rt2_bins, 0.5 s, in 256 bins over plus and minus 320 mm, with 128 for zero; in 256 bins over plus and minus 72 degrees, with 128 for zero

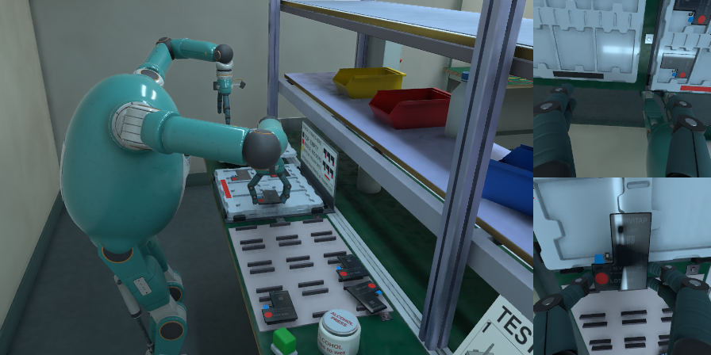R 391 -146 67, 2 0 -100, 100 -3 2, 71, tips 0 -46 145, 12 41 147, -12 41 146. L 323 318 211, 0 1 -100, 0 -100 -1, 126, tips 0 76 146, 12 -74 147, -12 -74 147. Base. Camera 75 -1392 709, 22 89 -40, 97 -23 1

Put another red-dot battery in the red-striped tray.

0 159 172 128 128 128 131 142 128 128 128 128 128 128 128 128 128 128 128 128 128 128 128 0 128 128 128 128 128 128 128 128 128 128 128 128
